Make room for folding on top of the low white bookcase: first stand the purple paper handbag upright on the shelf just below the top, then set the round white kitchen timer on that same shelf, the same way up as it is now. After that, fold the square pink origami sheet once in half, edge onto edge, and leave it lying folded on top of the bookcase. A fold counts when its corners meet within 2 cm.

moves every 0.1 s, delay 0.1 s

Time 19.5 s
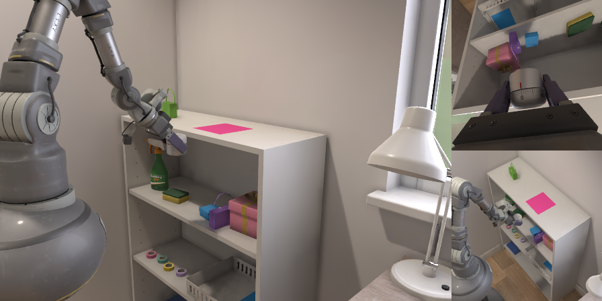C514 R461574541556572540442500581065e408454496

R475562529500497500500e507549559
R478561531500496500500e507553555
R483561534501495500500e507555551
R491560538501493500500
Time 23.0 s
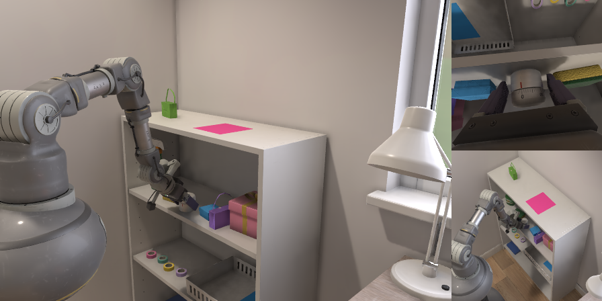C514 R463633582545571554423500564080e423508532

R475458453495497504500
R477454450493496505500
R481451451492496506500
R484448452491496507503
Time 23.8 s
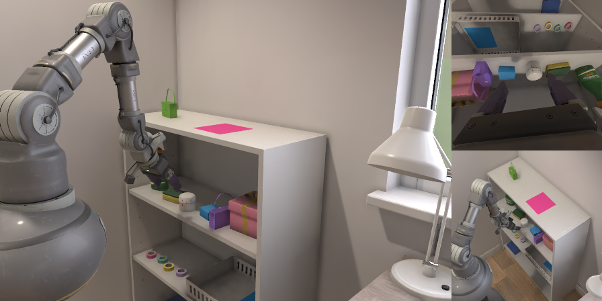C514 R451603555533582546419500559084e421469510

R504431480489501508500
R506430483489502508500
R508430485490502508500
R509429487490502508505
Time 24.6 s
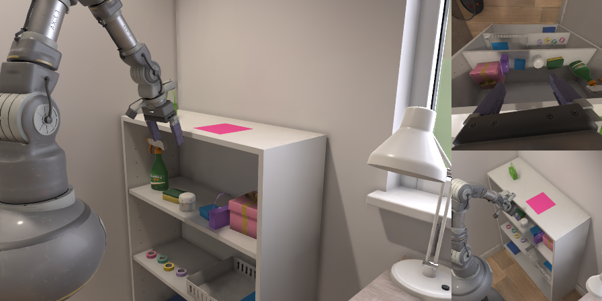C514 R457560546519595525421499562092e408447481

R547459523489507510500
R553471530489508509500
R556484536490509509500
R557493539491509508500
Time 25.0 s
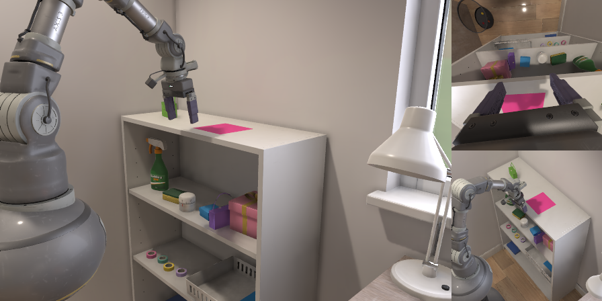C514 R471547553510599512426499567092e416453491

R556499540493508507500
R553501538494508506500
R544501532495506505500
R533501524496505504500
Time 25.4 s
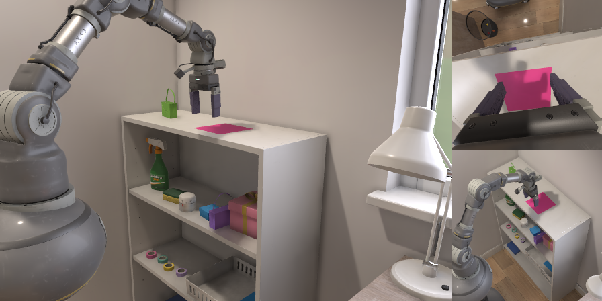C514 R488546565503600503433500574092e431470505

R520501515
R511500508
hold
hold
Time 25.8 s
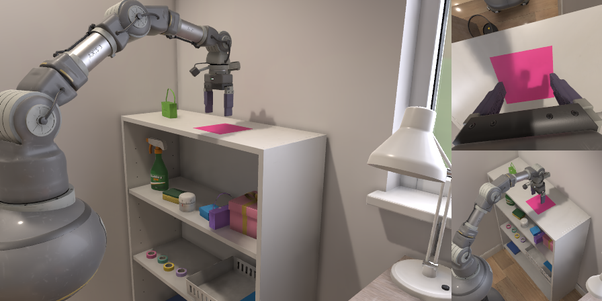C514 R495547570500600500435500576092e437478510

hold
hold
hold
R504511501
R508521502
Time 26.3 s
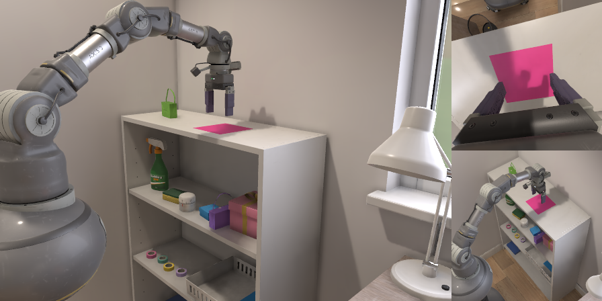C514 R495547570500600500435500576092e437478510

R510530503
R510532503
R506527502
R503520501
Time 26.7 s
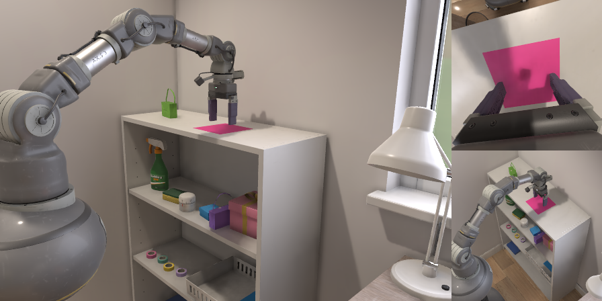C514 R498556571500600500435500576092e440484512

R501512501
hold
hold
hold
R499502500500500500490
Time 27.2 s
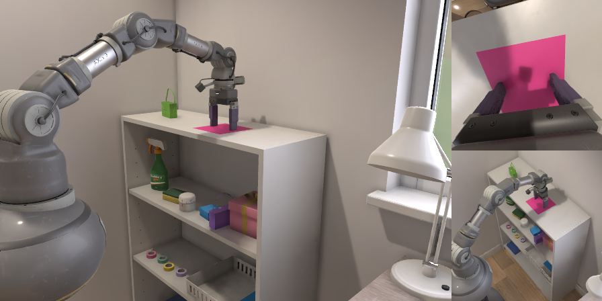C514 R498559571500600500435500576092e440485512

R499502500500500500490
R499502500500500500490
hold
R500502500500500500490
R500502500500500500490
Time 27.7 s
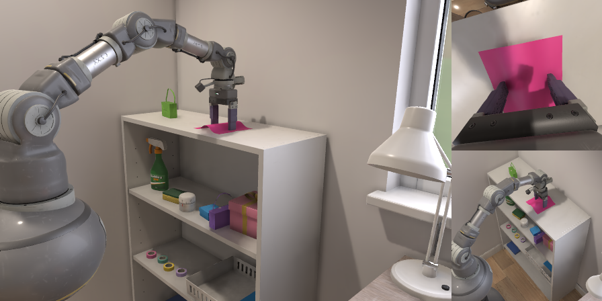C514 R498559571500600500435500576073e440484512

R500502500500500500490
R500502500500500500490
R500502500500500500495
hold
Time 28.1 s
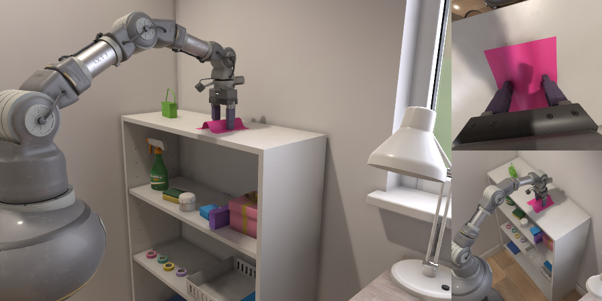C514 R498559571500600500435500576058e440484512

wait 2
R500499500
R500493500
R498487499500500500490
R495480496500500500490
R491478492500500500490
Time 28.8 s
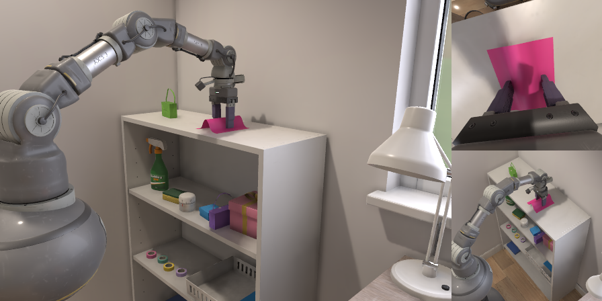C514 R498556571500600500435500576058e439483511

R488480489
R488485490500500500490
R492491493500500500490
R496496497500500500490
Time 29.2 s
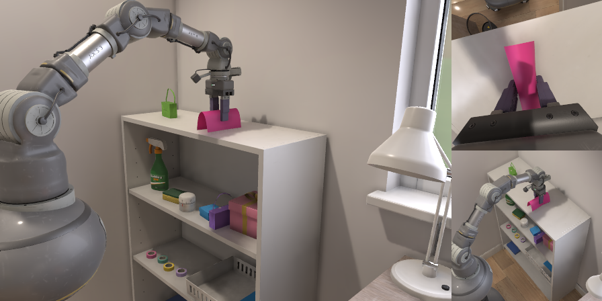C514 R494551568500600500435500576038e436477509

hold
R500500499500500500490
R500500499500500500490
R500500499500500500490
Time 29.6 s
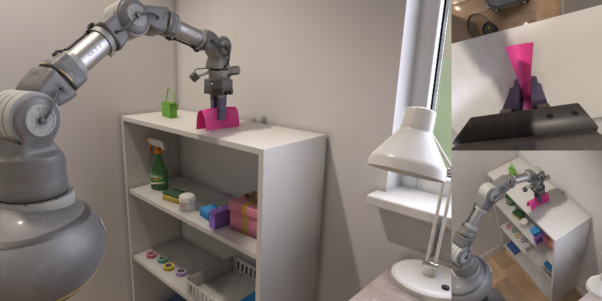C514 R494551568500600500435500576021e436476508

R500500500500500500490
R500499500500500500495
R500499500500500500495
hold
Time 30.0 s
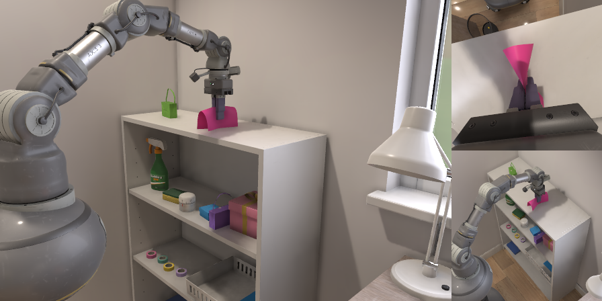C514 R494551568500600500435500576006e436476508

hold
R499500500
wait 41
R500500500500500500540
R500500500500500500540
R500500500500500500540
R500499499500500500540
R500499499500500500540
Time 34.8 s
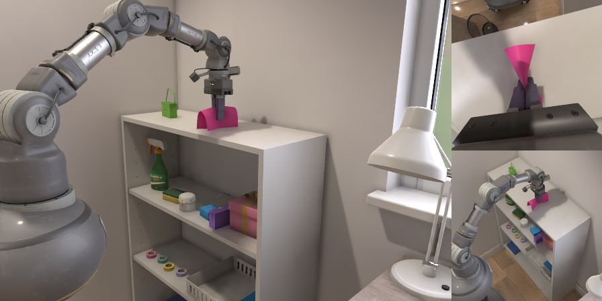C514 R494551568500600500435500576014e436476509

R500499499500500500540
R500500500500500500540
R500500500500500500540
R500500500500500500521
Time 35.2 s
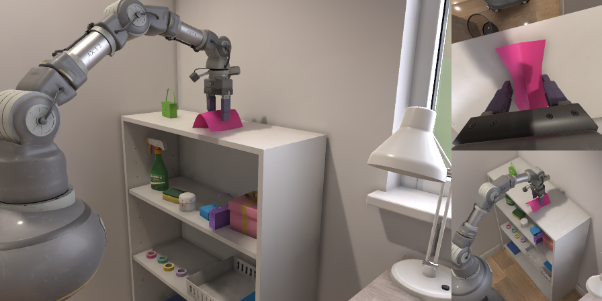C514 R494551568500600500435500576084e436476509

hold
hold
hold
R510500508
R519500516
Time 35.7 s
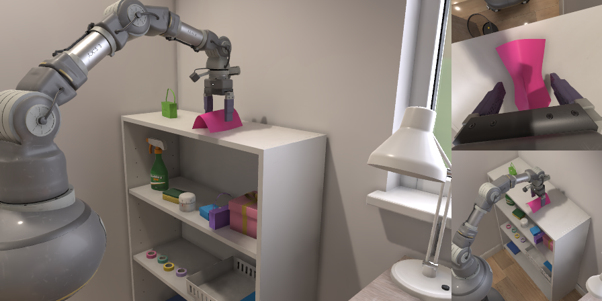C514 R494551568500600500435500576094e436477509

R526500522501500499500
R525501521
R516500514
R509500507
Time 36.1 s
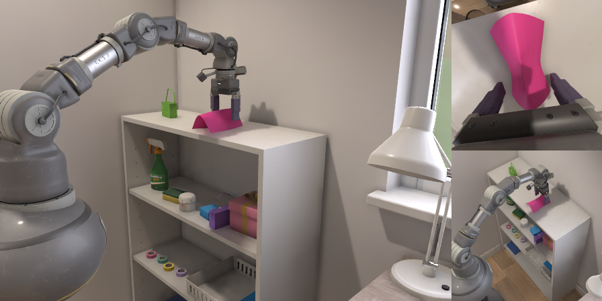C514 R502551574501600501435500576094e443489513

hold
R501499501500500500460
R500500500500500500460
R500500500500500500460
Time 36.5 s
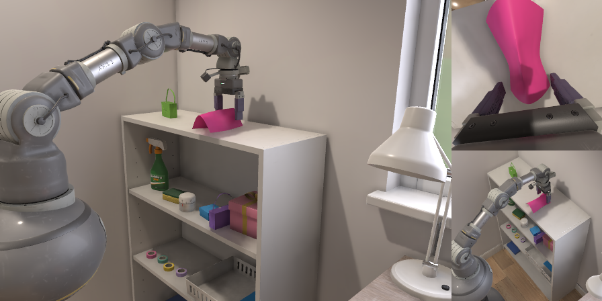C514 R503551575501600501435500576094e444491513

hold
R499499500500500500460
R499499500500500500460
R500500500500500500490
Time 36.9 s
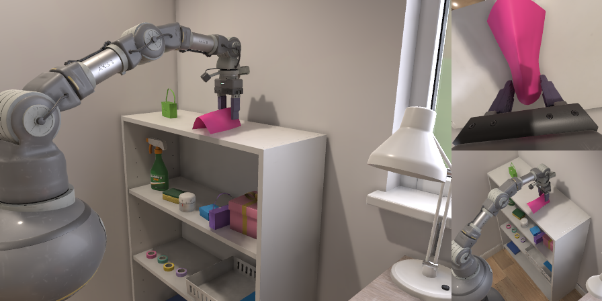C514 R503551575501600501435500576054e444491513

R500500500500500500490
R500500499500500500490
R500499500500501500490
R500499499500500500490
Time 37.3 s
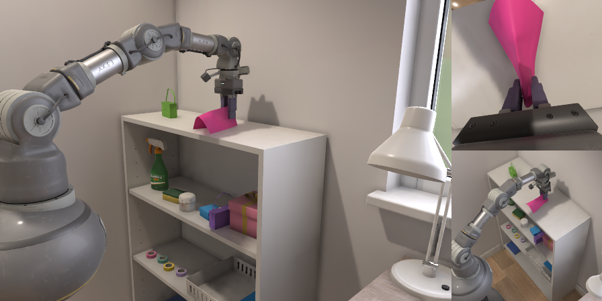C514 R503551575501600501435500576028e444491513

R500499500500500500490
R500500500500500500490
R499500500500500500494
R499500500500500500494
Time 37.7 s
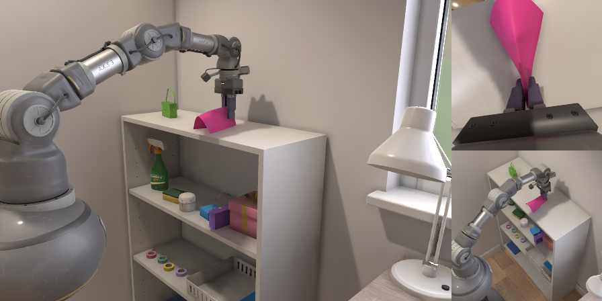C514 R503551575501600501435500576023e444491513

R499499499500500500490
R500499499500500500490
R500499499500500500495
R500500500
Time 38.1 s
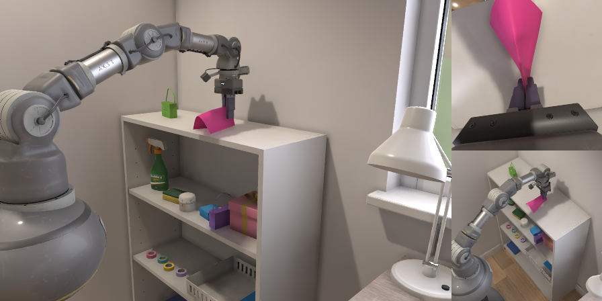C514 R503551575501600501435500576014e444491513

R500500500
R500500500500500500540
R500499500500500500540
R500499500500500500540
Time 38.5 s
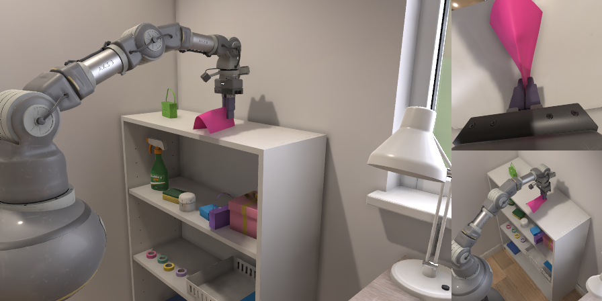C514 R503551575501600501435500576006e444491513

R500499500500500500540
R500500500500500500540
R500500499500500500540
R499500499500500500540
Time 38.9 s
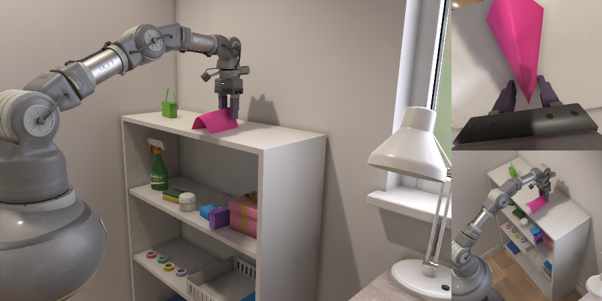C514 R503551575501600501435500576046e445492513

R499500499500500500540
R499499500500500500540
R500499500500500500529
hold
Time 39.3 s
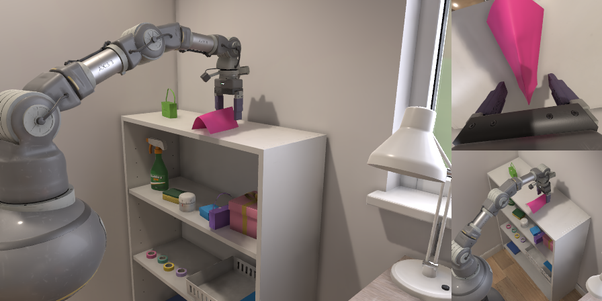C514 R503551575501600501435500576094e444491513

hold
R498500498
R489500491
R477499481
R464499470
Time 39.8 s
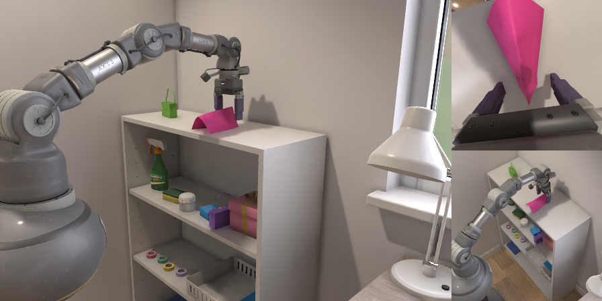C514 R502551574501600501435500576094e442486512

R455498463499500501500
R458499464
R465499470
R478500481
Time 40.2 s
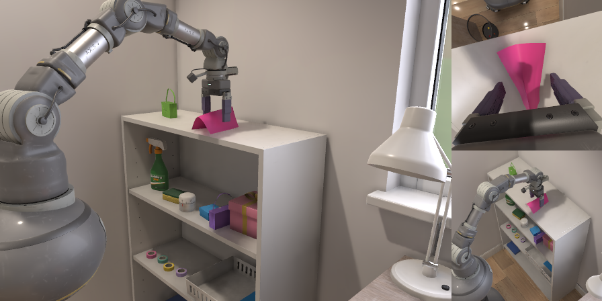C514 R489551564500600501435500576094e431469504

R489500490
hold
R499499499500500500460
R500499500500500500460e497501503
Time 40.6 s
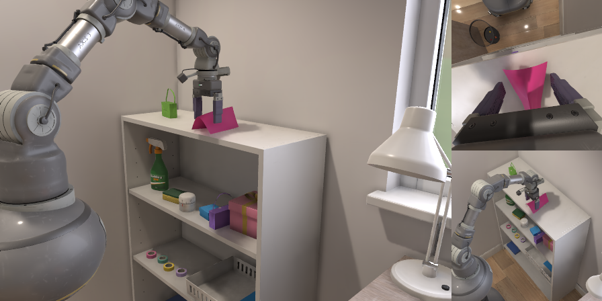C514 R485551560500600500435500576094e429466503

R500499500500500500460
R500500500
R499500500500500500460
R500500499500500500460
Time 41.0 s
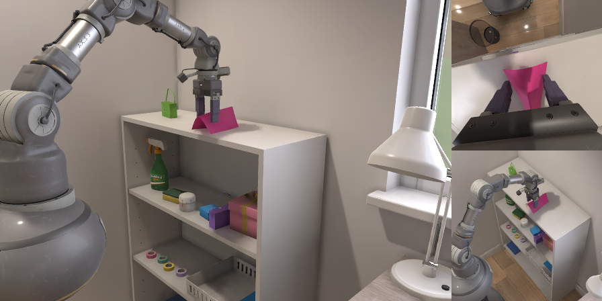C514 R485551560500600500435500576044e428467503

R500499499500500500490
R500500500500500500492
R500500500500500500493
R500500500500500500493
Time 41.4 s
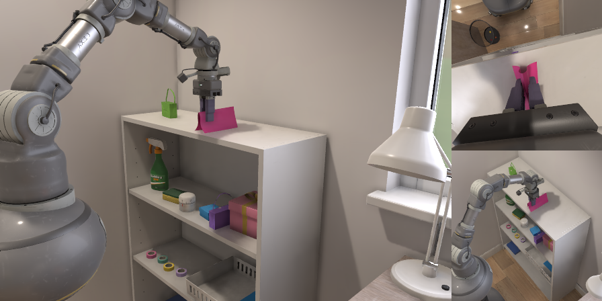C514 R485551560500600500435500576014e428467503

hold
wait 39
R500499500
R500495500503500503500
R500490500506500505500
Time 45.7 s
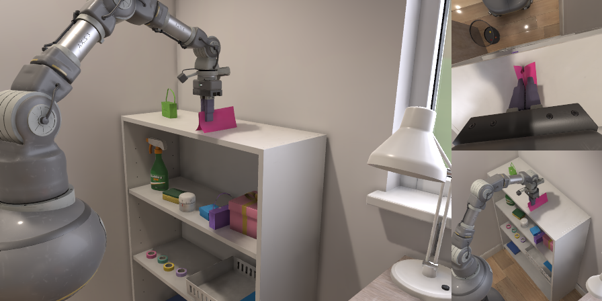C514 R485551560500600500435499576006e428467503

R500486500511500510500
R499484500515500513500
R499487500518500516500
R500491499520500517500
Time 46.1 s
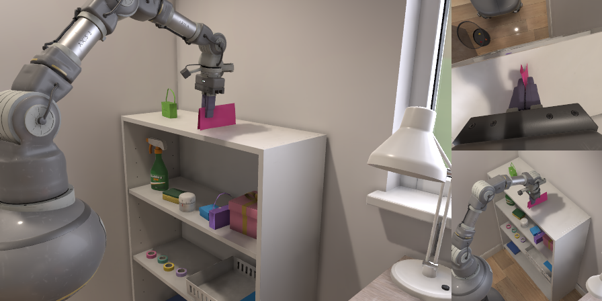C514 R485547560488598514436481575006e433464498

R502497498521500517500
R503502496521500517500
R506508493520500517500
R508511490519500516500
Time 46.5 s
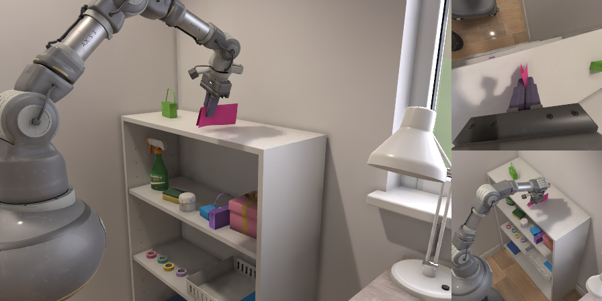C514 R486547560470589535442454568006e441465490

R511514487516501513500
R513515485511501510500
R513515484505500504500
R513513484498500499530
